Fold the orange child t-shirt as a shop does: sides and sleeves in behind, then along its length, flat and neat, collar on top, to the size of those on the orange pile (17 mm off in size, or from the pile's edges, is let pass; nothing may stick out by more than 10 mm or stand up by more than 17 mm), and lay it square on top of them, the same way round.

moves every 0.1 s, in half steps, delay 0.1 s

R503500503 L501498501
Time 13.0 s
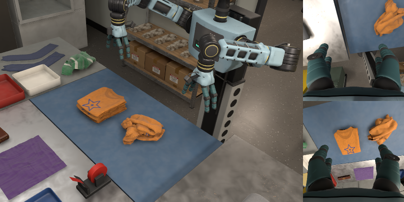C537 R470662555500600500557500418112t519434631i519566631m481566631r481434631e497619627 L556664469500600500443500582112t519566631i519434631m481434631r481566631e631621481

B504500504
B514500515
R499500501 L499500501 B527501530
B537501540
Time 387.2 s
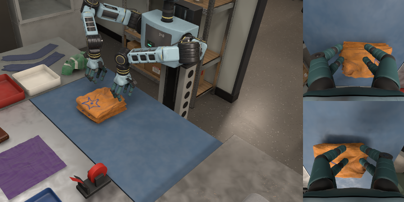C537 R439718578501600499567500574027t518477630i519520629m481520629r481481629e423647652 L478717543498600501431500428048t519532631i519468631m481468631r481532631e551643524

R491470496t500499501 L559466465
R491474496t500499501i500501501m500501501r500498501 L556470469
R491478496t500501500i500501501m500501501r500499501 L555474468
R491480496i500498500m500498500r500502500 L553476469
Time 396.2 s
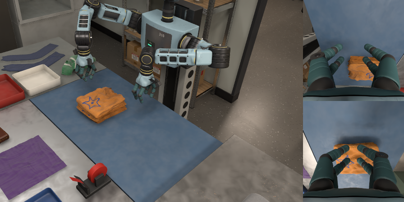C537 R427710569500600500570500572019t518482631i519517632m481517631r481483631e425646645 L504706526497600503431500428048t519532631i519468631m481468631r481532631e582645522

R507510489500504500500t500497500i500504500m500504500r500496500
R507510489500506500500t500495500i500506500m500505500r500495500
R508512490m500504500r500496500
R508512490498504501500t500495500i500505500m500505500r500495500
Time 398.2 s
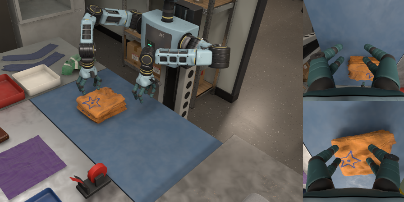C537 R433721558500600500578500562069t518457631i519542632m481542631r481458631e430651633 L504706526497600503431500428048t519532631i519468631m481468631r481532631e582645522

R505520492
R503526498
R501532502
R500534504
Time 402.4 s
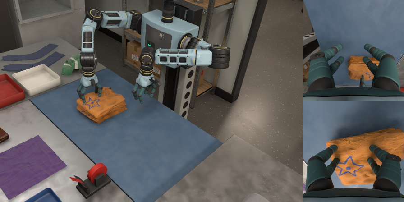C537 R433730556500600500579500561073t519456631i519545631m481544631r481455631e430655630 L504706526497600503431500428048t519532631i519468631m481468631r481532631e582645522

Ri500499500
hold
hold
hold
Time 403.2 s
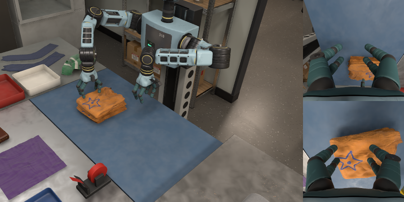C537 R433725557500600500579500561073t519455631i519544631m481544631r481456631e430653631 L505706526497600503431500428052t519534631i519466631m481466631r481534631e582645522

R494458528 L526492500i500495500
R493454533t500498500i500503500m500503500r500497500 L528490499t500505500i500494500m500494500r500506500
R492454540i500502500 L529490498t500505500i500495500m500495500r500505500
R492454543t500497500i500503500m500503500r500497500 L531490500t500505500i500495500m500494500r500506500
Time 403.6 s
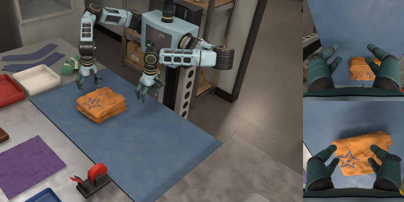C537 R432718561500600500579500561077t519453631i519546631m481546631r481454631e429649636 L509704526497600503431500428063t519540631i519460631m481461631r481540631e586646522

R493458549499494498500 L531490500500504500500t500504500i500495500m500495500r500505500
R495458553499488498500t500497500i500503500m500503500r500497500 L529490501500510500500t500505500i500495500m500495500r500505500
R497462559499482498500 L528488499500512500500i500495500m500496500r500504500
R498462565499480498500t500497500i500503500m500503500r500497500 L528488499499514498500t500505500i500495500m500495500r500505500e523502507
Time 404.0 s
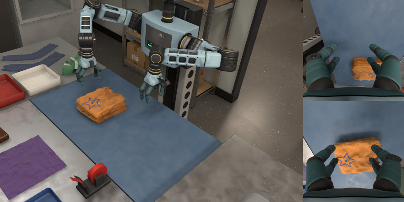C537 R431711569500600499577500564082t519451631i519549631m481549631r481451631e426646644 L514703525497600503429500430074t519546631i519455631m481455631r481545631e592648523

R501464573499480498500 L528490499499514498500i500496500
R504464581499480498500t500497500i500503500m500503500r500497500 L529492501499514498500t500505500i500495500m500495500r500505500
R505466587499480498500 L529490501500514500500m500496500
R506470591499480498500t500498500i500503500m500503500r500497500e493494587 L526490500500514500500t500504500i500495500m500495500r500505500
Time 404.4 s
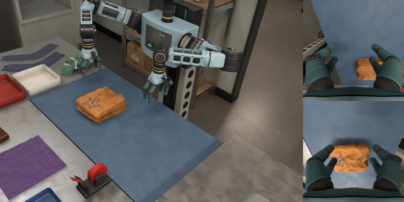C537 R431705580501600498569501572088t519448631i519552631m481551631r481448632e423643656 L518701525497600503423500436084t519551631i519450631m481450631r481550631e596649524

R506474588501482497500 L524490501500514500500i500497500
R507478583501484497500i500502500 L522492501498512501500t500502500i500497500m500497500r500503500
R506482570502486499500 L517494501
R505488553502490499500 L513496501500506500500
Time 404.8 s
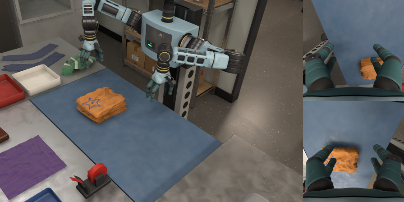C537 R432701594502600497561501579091t519446631i519554631m481554631r481446632e422643671 L522700524497600503419499442091t519554631i519447631m481446631r481554631e600652525

R504494533502494499500 L507498500
hold
hold
hold
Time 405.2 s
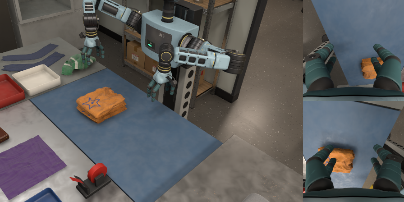C537 R432700600503600497559501581092t519446631i519554631m481554631r481446632e423644677 L523700524497600503418499443092t519554631i519446631m481446631r481554631e601653526

hold
L502498503
hold
hold
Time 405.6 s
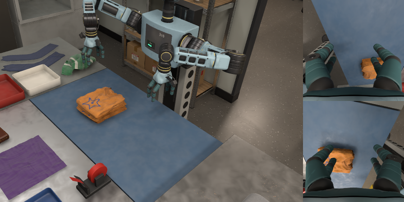C537 R432700600503600498559500581092t519446631i519554631m481554631r481446632e423644677 L523700524497600503418499443092t519554631i519446631m481446631r481554631e601653526

hold
hold
hold
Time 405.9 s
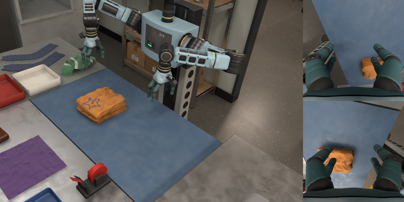C537 R432700600503600498559500581092t519446631i519554631m481554631r481446632e423644677 L523699524497600503418499443092t519554631i519446631m481446631r481554631e601653526

hold
hold
hold
hold
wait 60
done
